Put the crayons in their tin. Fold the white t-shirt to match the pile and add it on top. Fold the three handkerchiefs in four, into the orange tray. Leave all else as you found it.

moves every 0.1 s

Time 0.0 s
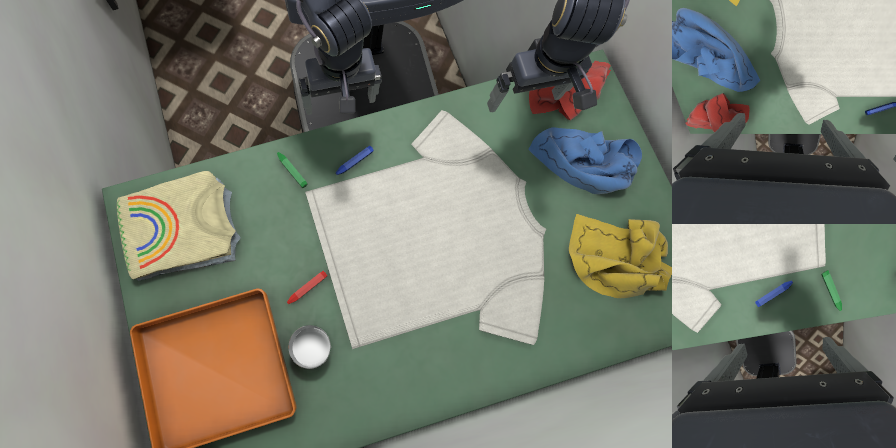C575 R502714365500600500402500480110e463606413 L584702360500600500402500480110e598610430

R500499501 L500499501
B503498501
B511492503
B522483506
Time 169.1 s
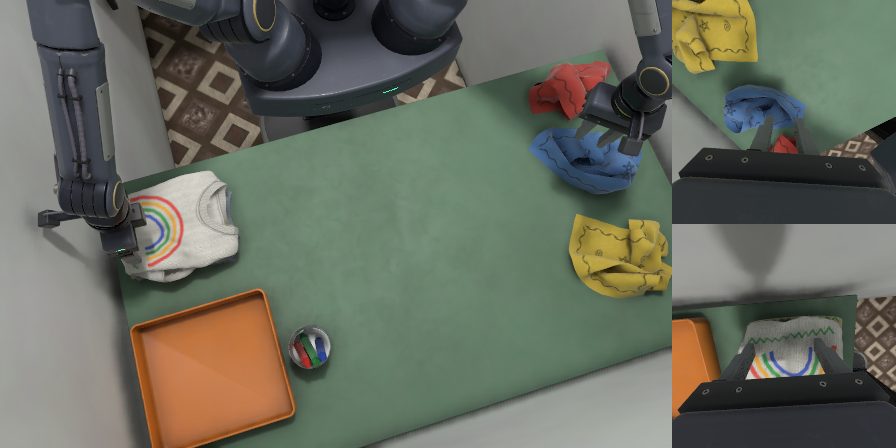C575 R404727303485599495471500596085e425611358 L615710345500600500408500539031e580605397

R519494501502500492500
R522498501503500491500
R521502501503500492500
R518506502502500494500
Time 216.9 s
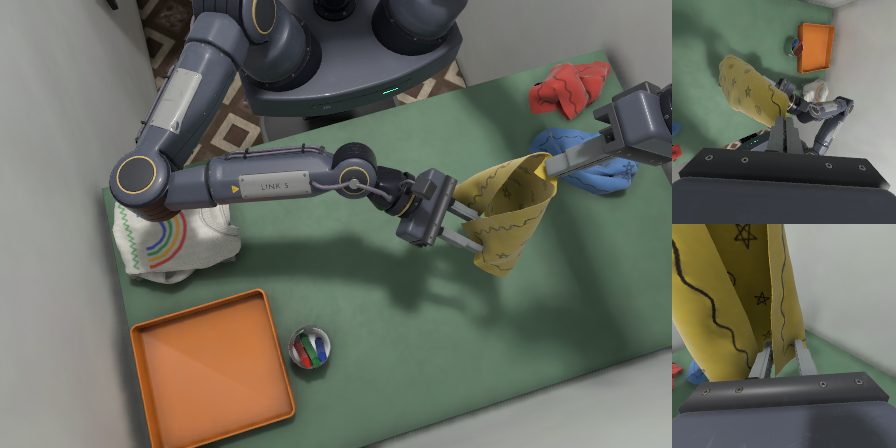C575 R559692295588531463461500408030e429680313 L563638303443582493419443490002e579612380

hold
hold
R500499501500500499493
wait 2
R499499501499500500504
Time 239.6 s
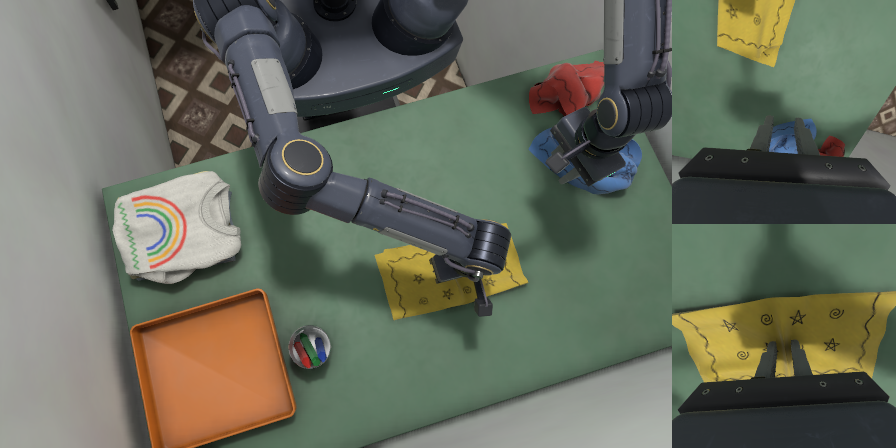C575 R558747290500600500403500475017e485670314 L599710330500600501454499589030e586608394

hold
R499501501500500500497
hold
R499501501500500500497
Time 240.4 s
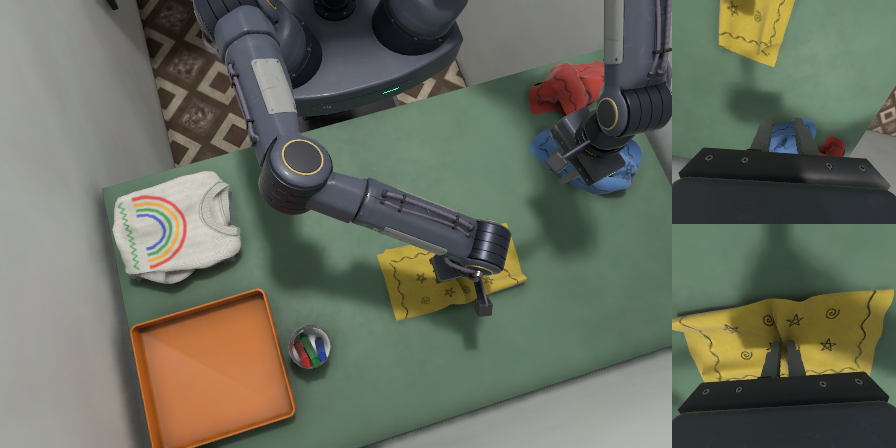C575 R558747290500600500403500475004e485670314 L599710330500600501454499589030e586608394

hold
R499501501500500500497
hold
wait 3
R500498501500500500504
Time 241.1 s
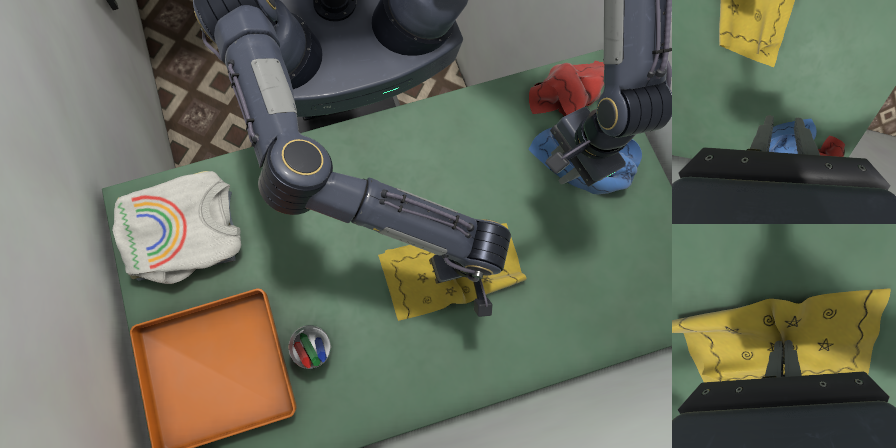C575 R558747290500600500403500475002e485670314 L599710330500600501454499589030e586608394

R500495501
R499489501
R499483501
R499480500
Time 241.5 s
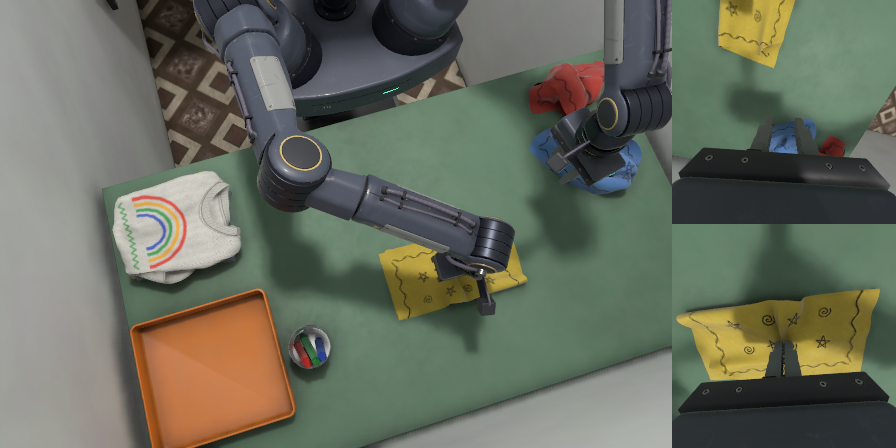C575 R558742290500600500403500475002e485667314 L599710330500600501454499589030e586608394

R499478500
R499477501e498493501
R499477501
R499480501
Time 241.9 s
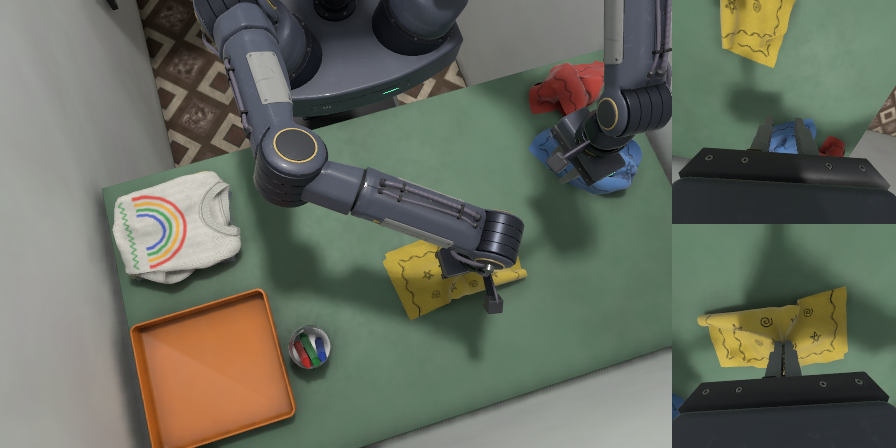C575 R558733290500600500403500475002e484663315 L599710330500600501454499589030e586608394

R500482501
R499487501
R499491501
hold
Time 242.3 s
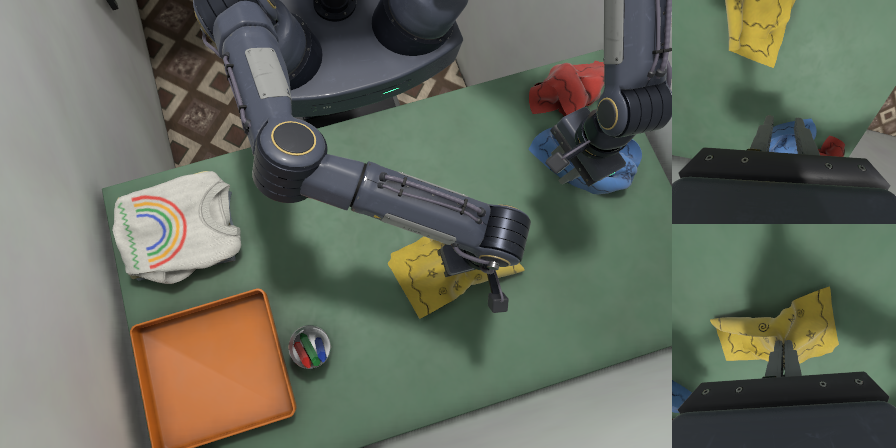C575 R558728290500600500403500475002e484660315 L600710330500600501454499589030e586608394

hold
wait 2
R499501500
R499504500
R499508501
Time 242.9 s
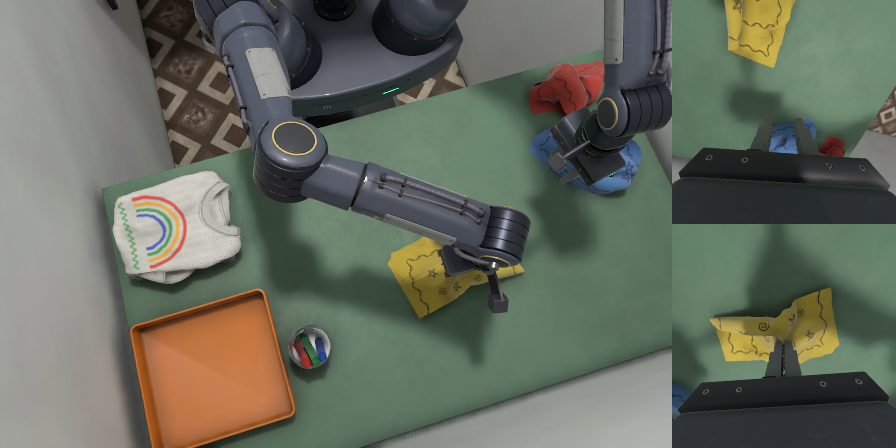C575 R558729290500600500403500475002e484660315 L600710330500600501454499589030e586608394

R499511501
R499514501
R499516501
R499516501
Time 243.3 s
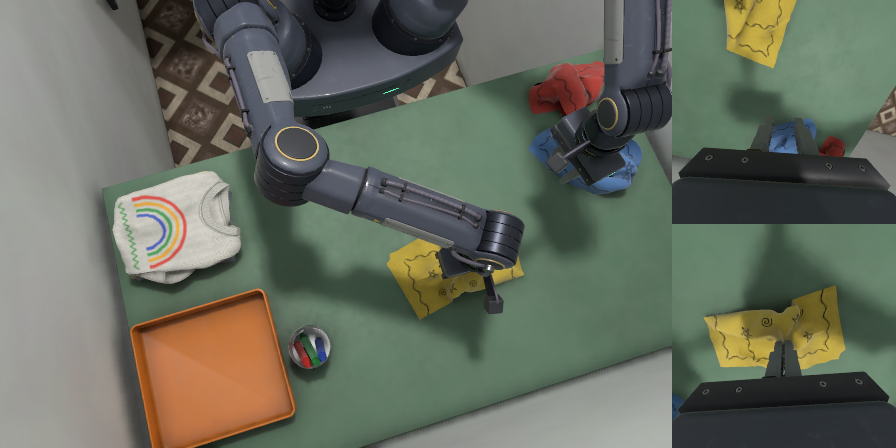C575 R558735290500600500403500475002e484663315 L600710330500600501454499589030e586608394

R499516500
R499516500e500512498
R499516501e501512498
R499514501e501509499
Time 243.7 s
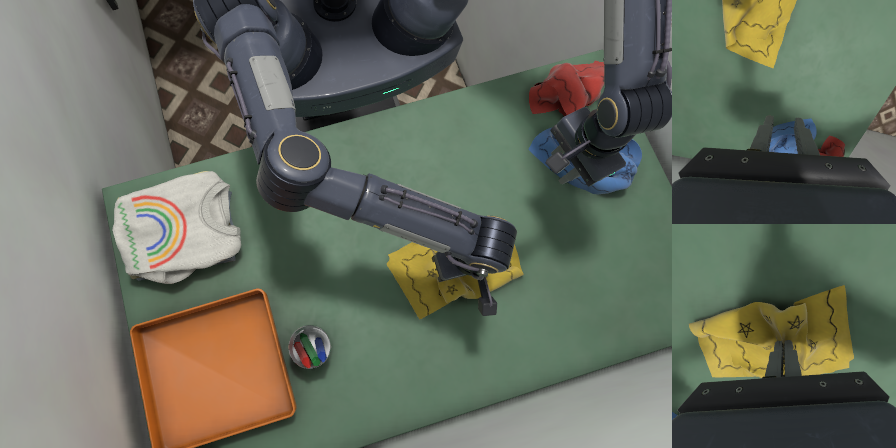C575 R558742290500600500403500475002e485667314 L600710330500600501454499589030e586608394

R499512501e501509499
R499509500
R499505500
R499502501
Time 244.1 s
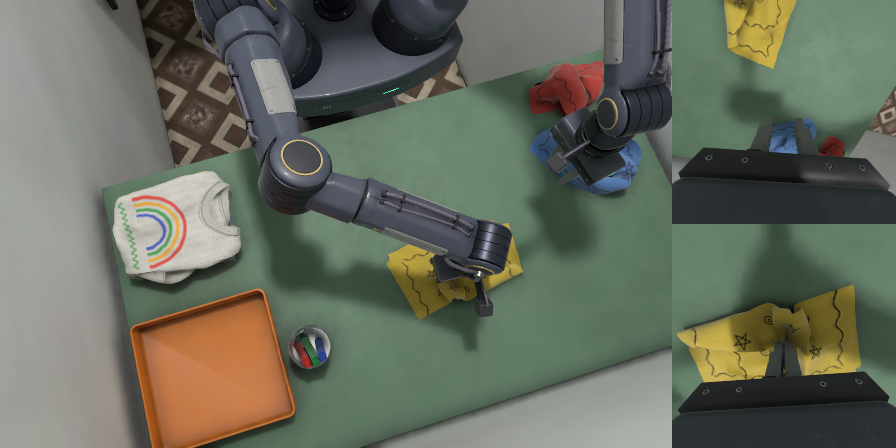C575 R558747290500600500403500475002e485670314 L599710330500600501454499589030e586608394

hold
hold
hold
R500499501500500500525
hold
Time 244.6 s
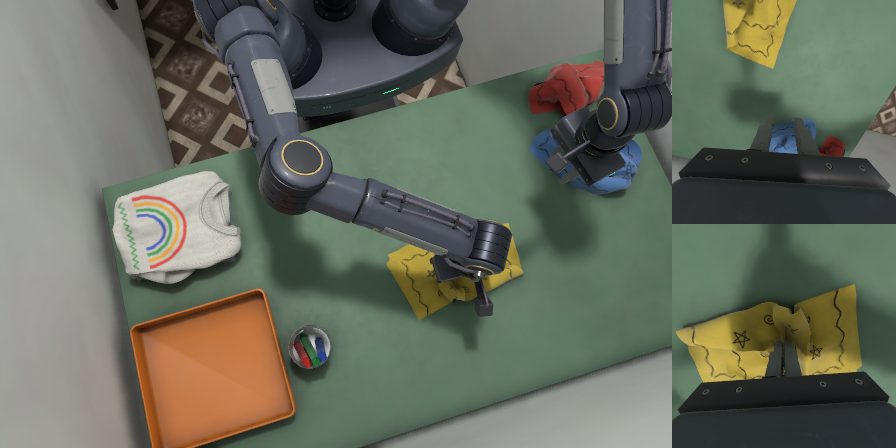C575 R558747290500600500403500475002e485670314 L600710330500600501454499589030e586608394

R499500501
hold
hold
hold
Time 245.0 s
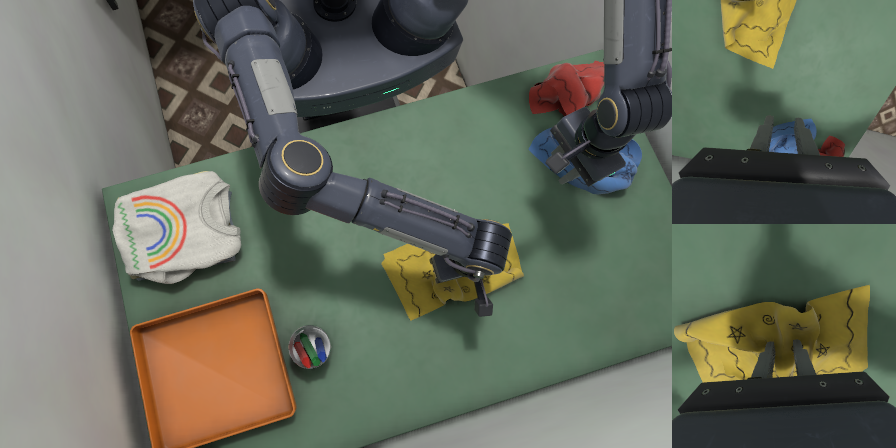C575 R558747290500600500403500475027e485670314 L600710330500600501454499589030e586608394

hold
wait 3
R499494501500499500500 L498500499500501500496
R499487501500498500500 L497502497499501501500
R498479501500497499500 L496504495499502502500
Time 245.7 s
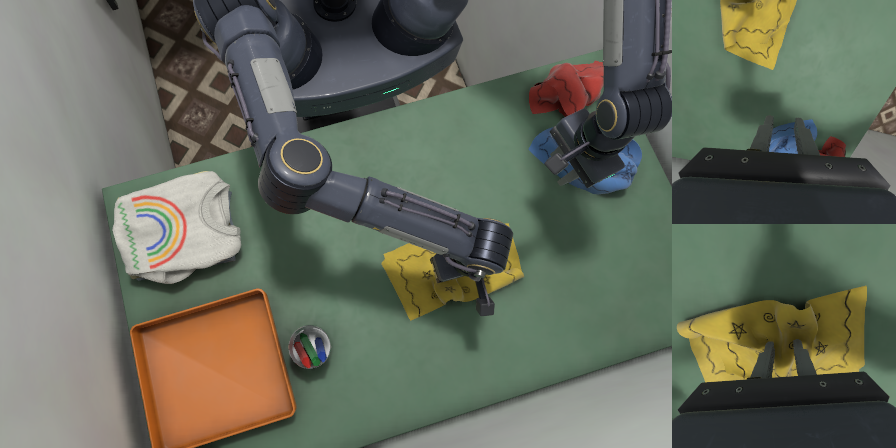C575 R558745290500600500404500473027e485669314 L599711329499600500455500589030e586609393

R497475500500495499500 L494505494499502502500
R494478500500492500500 L492507493499502502500
R490482501499488500500 L491508492499503502500
R487489501499485499500 L490507491
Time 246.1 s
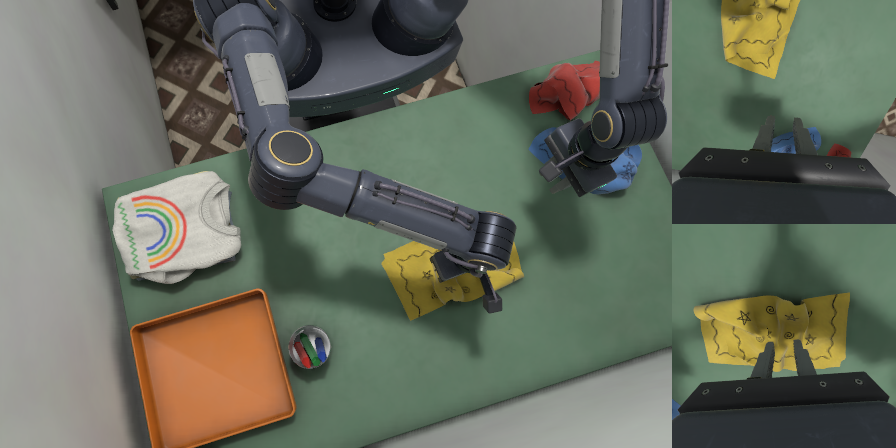C575 R555735290500600499408500462027e481663314 L596714326496600499459499591026e587610390

R485494501499484498500e481498495 L489507492499502501500e496504488
R484497501499484499500e480499496 L489508492499502501500
R483497501498483499500e481499496 L489508493499502501500
R484497501498483499500 L489507493499502501500
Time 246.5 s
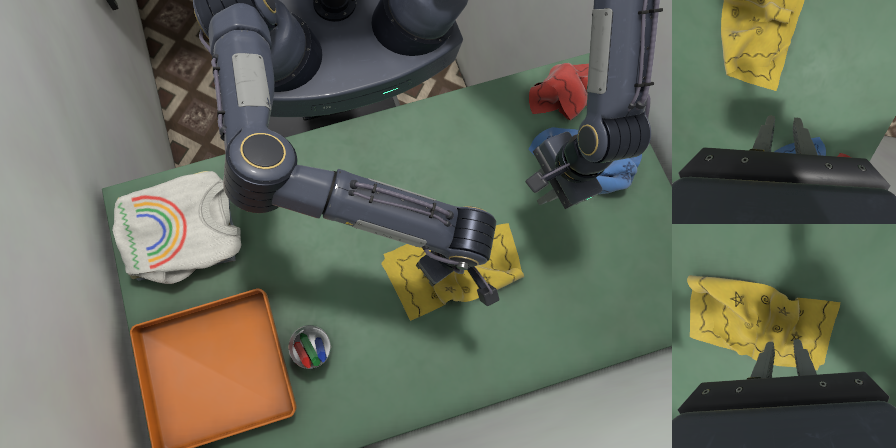C575 R549734290503600498420501439027e472661312 L592718322494600498461500592026e586612385

R485497501499483499500 L489507493499502501500
R485497501499483499500 L490508492499502502500
R484497501499483499500 L490508492499502502500
R484497501499483499500 L489508493500502501500
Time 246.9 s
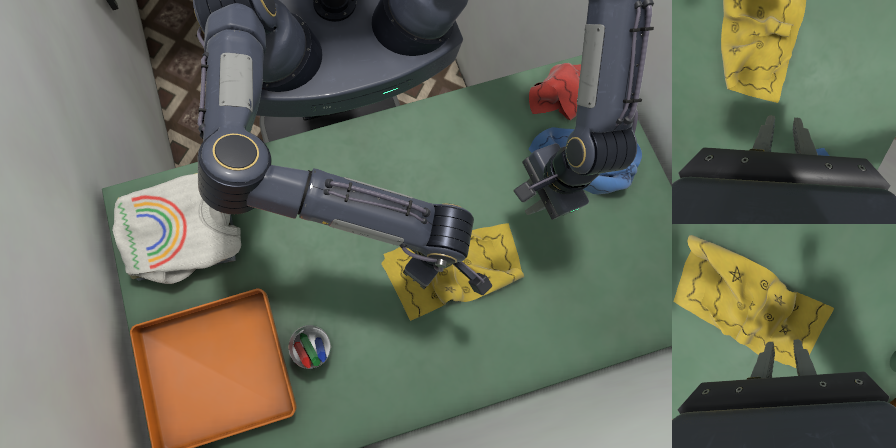C575 R542733290505600497439501421027e464660311 L588722318492600497464500593026e586614381

R485497501499483499500 L489507493500502501500
R486498501499483498500e482503499 L489508492499502501500
R488500502499483498500e483504499 L489509492499502501500
R491502503499484499500e488505499 L487510493499502502500
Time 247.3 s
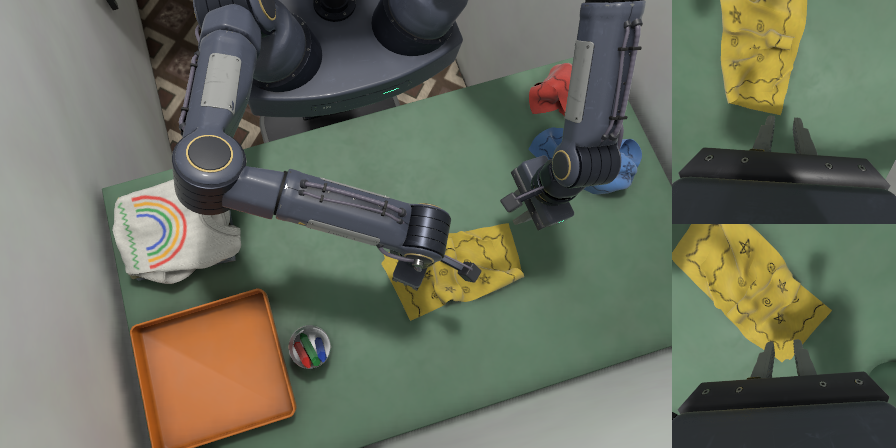C575 R536732291509600497462501407027e456660311 L583726314490599497467499594026e585617376

R495503503500484498500 L487510493
R496506503500483498500 L487511493499501501500
R497506504500483498500 L485511491499501502500
R497506504500483498500 L486512492
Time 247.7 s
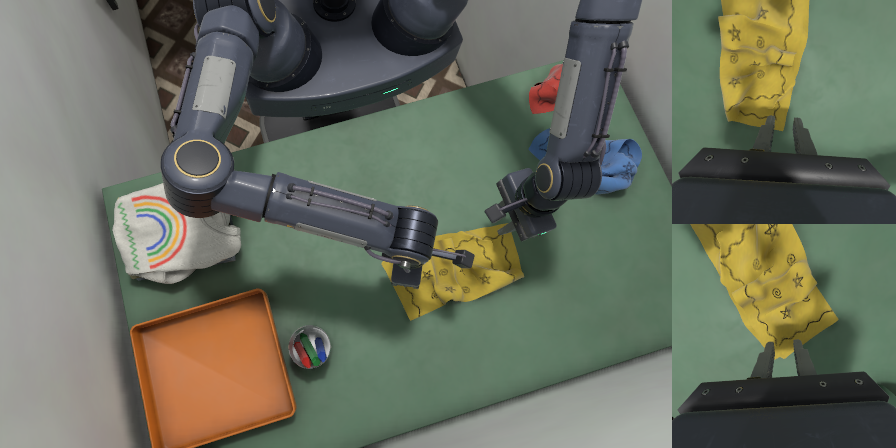C575 R534735292512599499487501401027e452663310 L577731310487599496469500595026e584620372

R497506503500483498500 L487511493499501501500
R497507503500483498500e494513498 L486511493499501502500
R497506504500483498500 L486512493
R497506504500485498500 L487511493500500501500
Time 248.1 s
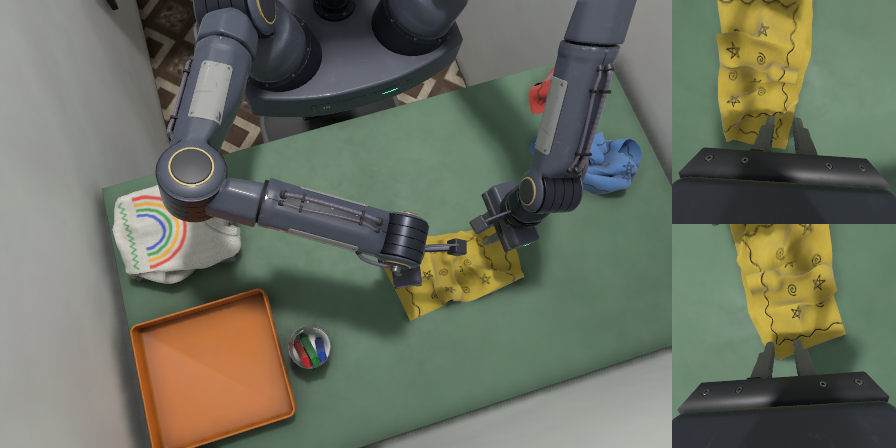C575 R533738293515599503514501401027e449667310 L571736307485599496470499595026e583624366

R498505503499487498500 L488509494499501502500
R498503502499490498500 L492506495
R499502502500494499500 L496503497
R499501502500497500500 L497501500
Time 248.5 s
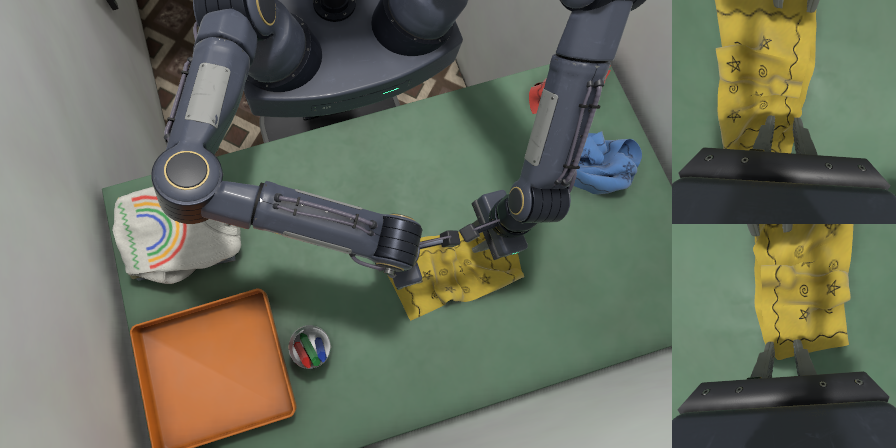C575 R532740294517598505529500404027e448669310 L567739304484599495470500596026e582627363

R499500501500499500500
hold
hold
R499501501500500502500 L499502501500500498500
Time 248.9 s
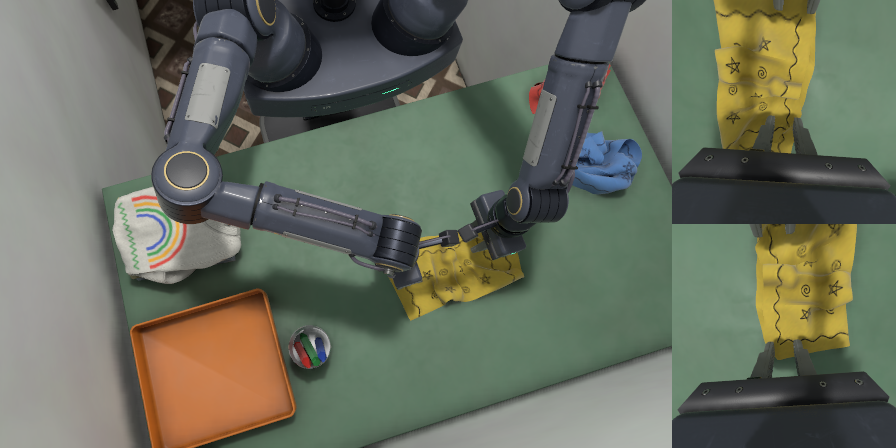C575 R532740294517598505530500405027e448669310 L567740304484599495470500596026e582627363

R498503501499500504500 L498504501501500497500
R496506502498500505500 L497506501502500495500
R495508503498500506500 L497507501502500493500
R496507502498500506500 L497507502501500494500
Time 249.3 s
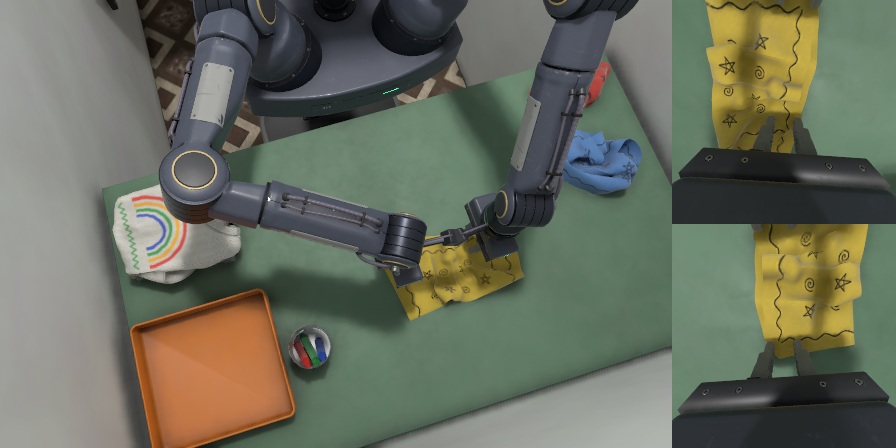C575 R531743294509600503530500405027e450668309 L566742304491600498471499596026e577628360

R497504501498500505500 L498505501501500495500
hold
R499500501
hold
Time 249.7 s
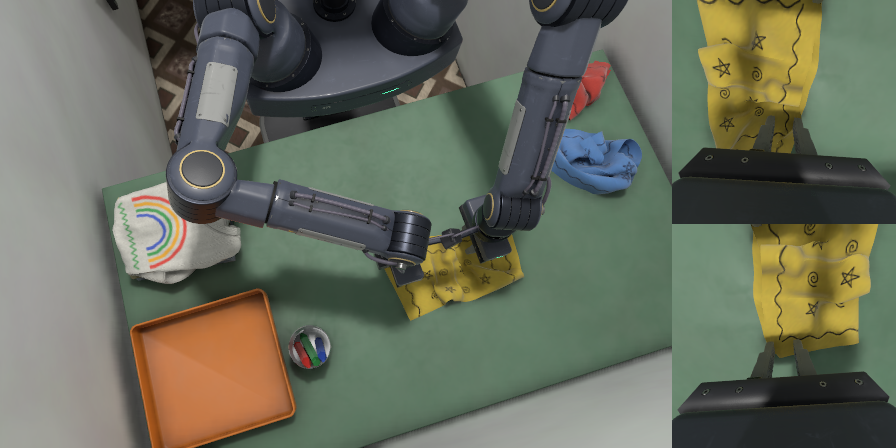C575 R530744294505600502530500405027e452667309 L566744304495600499470500596026e574628359

hold
R500500501 L500500501
R500502501 L500502501
R500504501e500506499 L499504501
R500505501e500507499 L499505501
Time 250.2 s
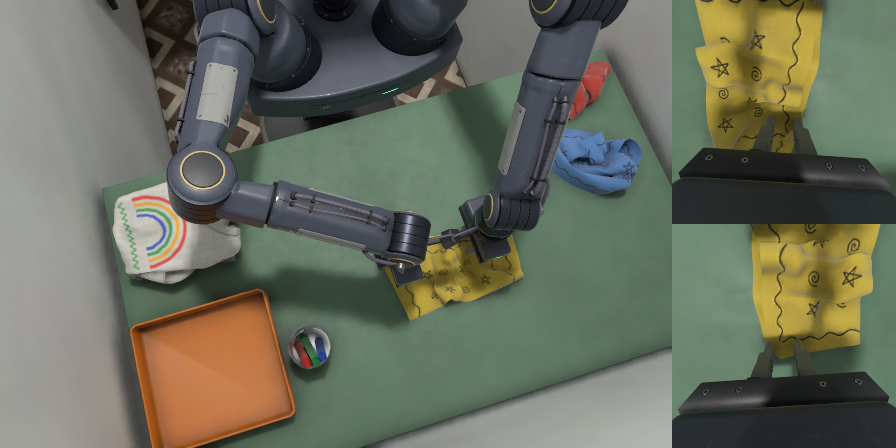C575 R530745294505600502530500405027e452668309 L566745305495600499470500596026e574629358

R500505501e501506499 L500505501
R500505501 L501505501
R500503501 L500504501
R500502501
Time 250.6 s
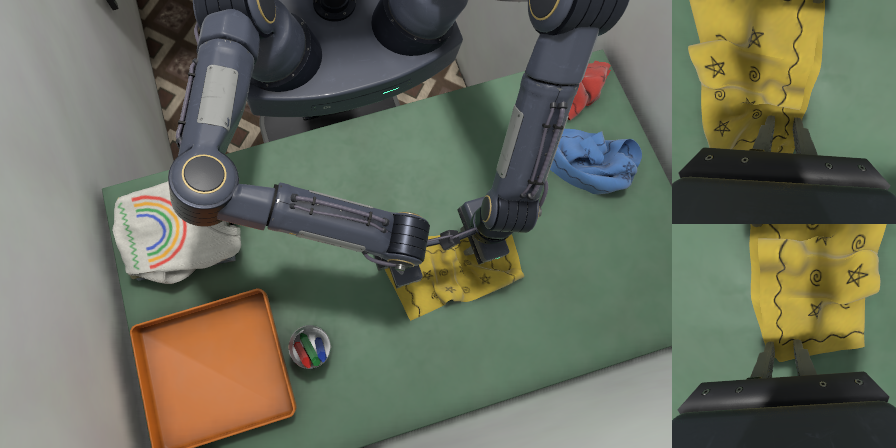C575 R530747294505600502530500405027e452670309 L566747305495600499470500596026e574630357

L500502501
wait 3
R500502501500500500497 L499502501500500500497
hold
hold
